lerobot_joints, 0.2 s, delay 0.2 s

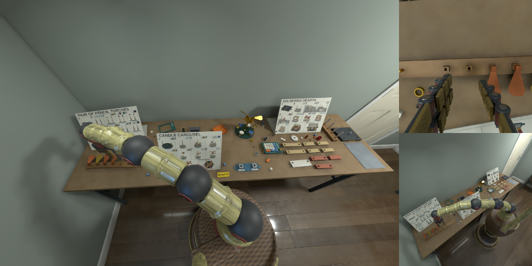R joints -41 61 11 40 0 68 -120, 657 541 118, 0 -1 -100, 33 94 -1, 45. Torso joints 273. Base. Camera 50 172 936, 57 -23 -79, -36 -93 1
{"j1.pos": -40.9, "j2.pos": 61.2, "j3.pos": 11.2, "j4.pos": 39.7, "j5.pos": -0.5, "j6.pos": 67.7, "j7.pos": -119.8, "grip.pos": 34, "t1.pos": 272.9, "forward.pos": 0.0, "left.pos": 0.0, "turn_left.pos": 0.0}

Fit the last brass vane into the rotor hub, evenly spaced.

{"j1.pos": -41.1, "j2.pos": 62.7, "j3.pos": 10.5, "j4.pos": 38.3, "j5.pos": -0.6, "j6.pos": 68.5, "j7.pos": -119.5, "grip.pos": 34, "t1.pos": 272.9, "forward.pos": 11.5, "left.pos": 42.8, "turn_left.pos": 0.0}
